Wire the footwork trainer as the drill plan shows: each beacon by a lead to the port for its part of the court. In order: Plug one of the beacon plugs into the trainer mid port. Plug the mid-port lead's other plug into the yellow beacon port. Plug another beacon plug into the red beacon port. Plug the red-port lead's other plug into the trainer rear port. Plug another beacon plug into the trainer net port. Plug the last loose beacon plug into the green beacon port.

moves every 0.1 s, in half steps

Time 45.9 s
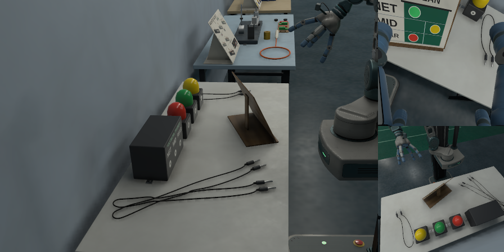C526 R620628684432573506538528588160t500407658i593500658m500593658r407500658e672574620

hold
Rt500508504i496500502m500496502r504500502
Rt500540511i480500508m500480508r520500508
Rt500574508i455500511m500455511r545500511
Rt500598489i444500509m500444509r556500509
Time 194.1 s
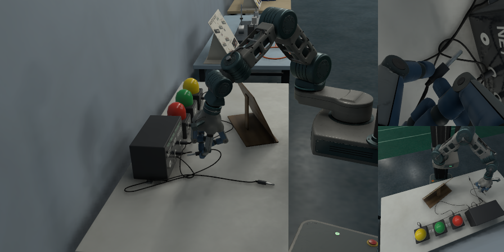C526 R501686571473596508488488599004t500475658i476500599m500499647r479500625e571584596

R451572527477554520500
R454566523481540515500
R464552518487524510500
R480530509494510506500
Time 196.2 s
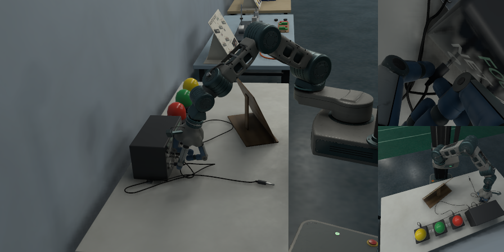C526 R483699576466594504514501599004t500475658i476500599m500499647r479500625e558595596

hold
hold
Rt500495500m500499500
Rt500492500m500513507
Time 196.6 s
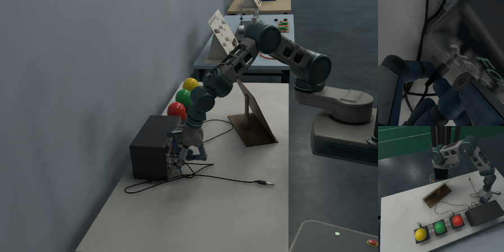C526 R483699576465594504514500599005t500474658i476500599m500498647r479500625e558595596

Rt500489499m500513508
Rm500514508
Rt500501500m500513506
Rt500505500m500510504
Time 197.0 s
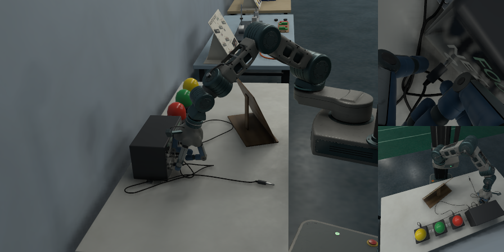C526 R483699577465594505514500599029t500465657i476500599m500513655r479500625e558595596

Rt500506500m500506502
Rt500504500m500502501
hold
hold
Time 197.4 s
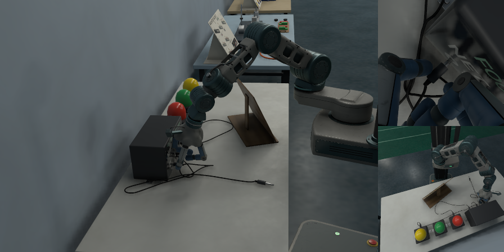C526 R483699577465594505514500599028t500471657i476500599m500518657r479500625e558595596

R510500492500502504500
R517500486500502509500
R521498484499500510500
R518500488499500510500
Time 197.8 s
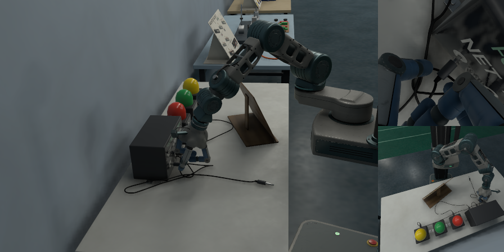C526 R486699574460591504515502599028t500472657i476500599m500518657r479500625e561594595

R511502491
R504500495
hold
hold
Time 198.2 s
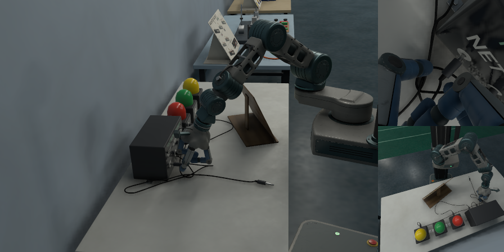C526 R487699573458591504515502599028t500472657i476500599m500518657r479500625e563593594

Rt500510501m500494500
Rt500509502m500486493
Rt500509502m500486493
Rt500513498m500486492
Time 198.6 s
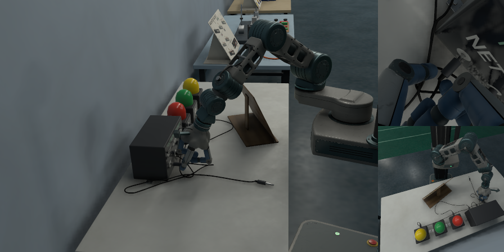C526 R487699573458591504515502599008t500481659i476500599m500508653r479500625e563593595

Rt500514496m500488493
Rm500489494
Rt500517493m500488493
Rt500519491m500487491
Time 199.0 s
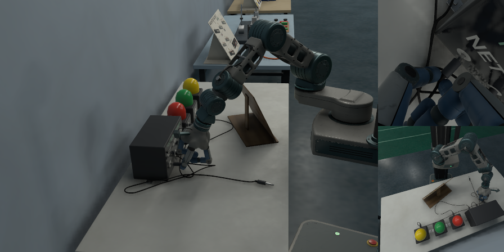C526 R487699573458591504515502599001t500488659i476500599m500507653r479500625e563593595

Rt500520489
Rt500523485
Rt500524485
Rt500523484
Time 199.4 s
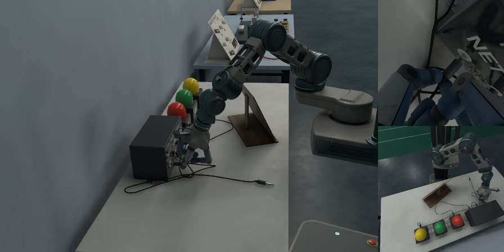C526 R487699573458591504515502599000t500490658i476500599m500509653r479500625e562593594

hold
R496498505
R490496508
R483494511
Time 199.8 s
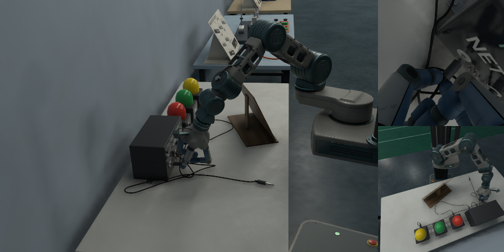C526 R486699573459591504514502599000t500491657i476500599m500509653r479500625e562594595

R478492514
R476494518t500504498
R470494521t500507496
R472494515t500512494
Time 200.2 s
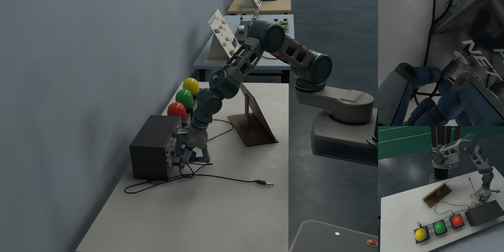C526 R485700574460592504513502599000t500487659i476500599m500506652r479500625e561594595

R472490507t500519490
R470486508t500521488
R472486511t500523486
R473486517
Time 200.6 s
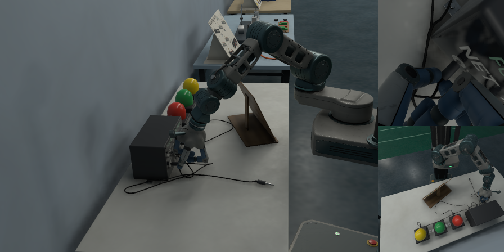C526 R484699574461592504513501599000t500489658i476500599m500508652r479500625e560595595

R472488524
R472490527
R473492529499506507500
R471494523t500507496
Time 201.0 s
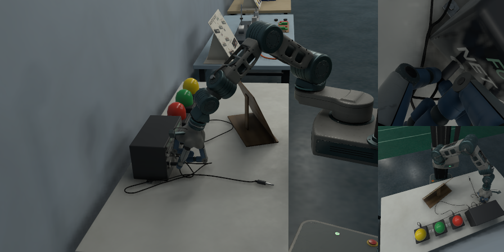C526 R483700575460592503512502599000t500488658i476500599m500507652r479500625e560595596

R474494519t500512494
R476490515t500517491
R476490514t500521488
R484492509t500522487
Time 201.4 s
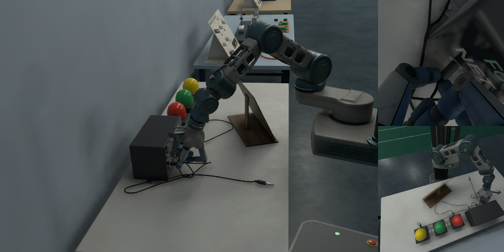C526 R483699575460592504513502599000t500488658i476500599m500507652r479500625e559595596

R493494504t500523486
R501496502
R506498499
R506498499
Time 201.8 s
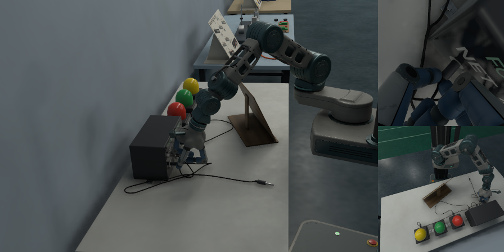C526 R483700574458591504515502599000t500489658i476500599m500508653r479500625e560595595

R506498499
hold
R504498500
Rt500493499m500505502
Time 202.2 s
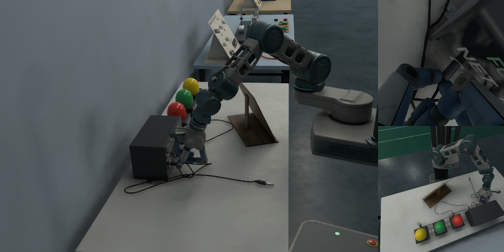C526 R483700574458591504515502599000t500489658i476500599m500508653r479500625e560595595

Rt500491499m500509503
Rt500491499m500510503
Rt500491498m500506502
Rt500490498m500499501
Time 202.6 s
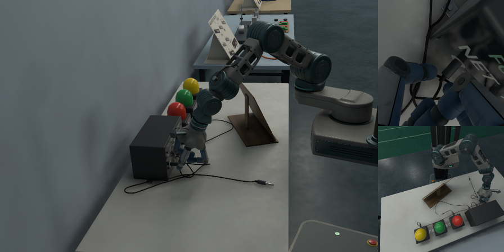C526 R484699574458591505515502599020t500478656i476500599m500517656r479500625e561594594

Rt500487500m500494500
R501500502t500483502
Rt500486502m500496501
hold
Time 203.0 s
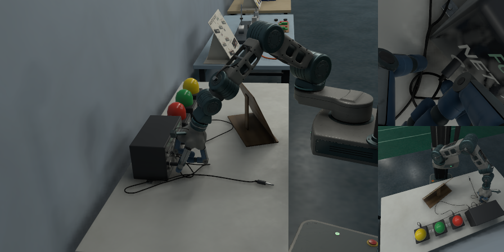C526 R484699574458591505515502599032t500460657i476500599m500512656r479500625e561594594

hold
R516486496505492497500m500500501
R532474491511480491500
R538468490518466488500e524480503
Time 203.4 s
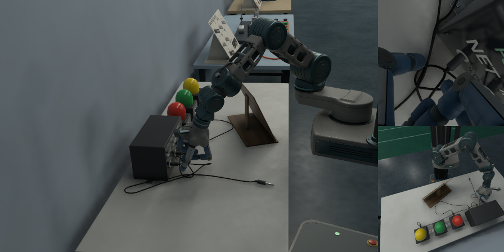C526 R488696573461592505505496600035t500459657i476500599m500512658r479500625e563592594

R535470490523456483500
R529474491523450480500
R529480486524448477500
R529484486523446476500
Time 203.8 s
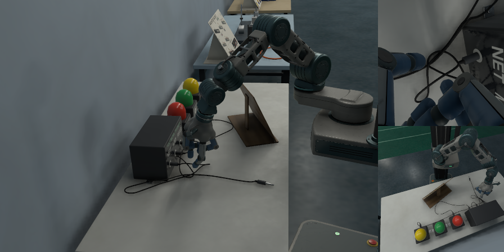C526 R495691570472596509467482593034t500459657i476500599m500512658r479500625e565589594

R531490485520446475500
R531496485518446474500
R531500483516448475500
R533502482515446473500
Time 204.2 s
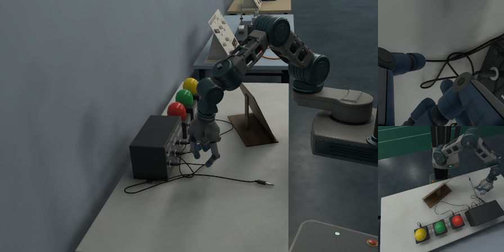C526 R502690567485598513431480569034t500459657i476500599m500512658r479500625e564588590

R533504482512446473500
R533506482510446472500
R535508481510446472500
R537506480507446471500
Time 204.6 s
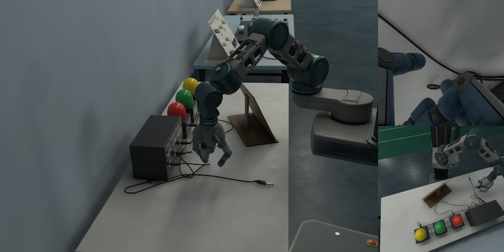C526 R510692563499599517406493535034t500459657i476500599m500512658r479500625e562590585

R538506479504448470500
R539508480501448470500
R541510479500446470500
R541508479499446469500
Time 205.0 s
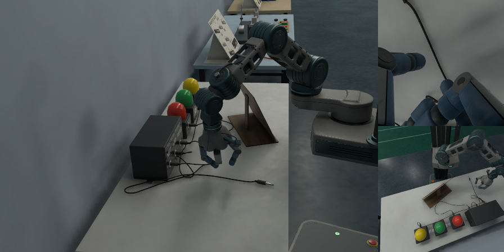C526 R519693559513597520401514496034t500459657i476500599m500512658r479500625e561592581

R544508480496448468500
R544508480494448469500
R545506482491448468500e493518488
R547506481489450467500e490520490
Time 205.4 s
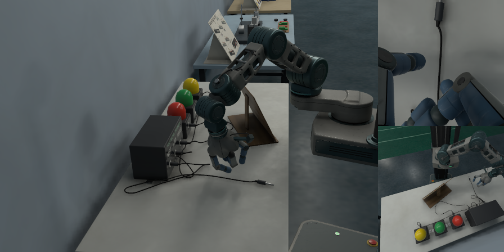C526 R529695555527593524416535458034t500459657i476500599m500512658r479500625e559595577

R546508484489450467500e492518490
R547506481486450467500
R549506482484450468500
R547508485482452467500
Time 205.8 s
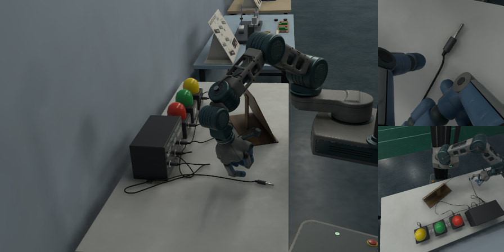C526 R539696551539588527447545428034t500459657i476500599m500512658r479500625e558598575

R545512486481456469500
R533524489484464475500
R519534494487474480500
R508526498
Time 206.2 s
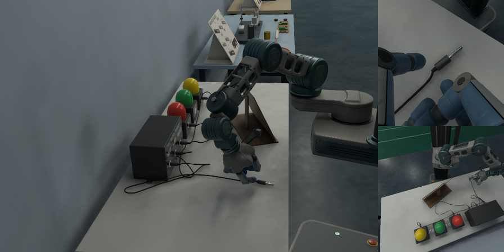C526 R545701549547584528474543413034t500459657i476500599m500512658r479500625e555603572

hold
R501500502500500500500
hold
hold
Rm500490494
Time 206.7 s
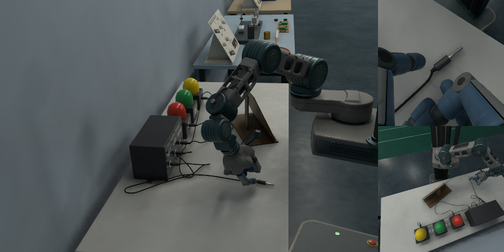C526 R545701549547584528475543413034t500459657i476500599m500512658r479500625e554604571

Rm500487493
Rm500488493
Rm500491494
Rm500495495
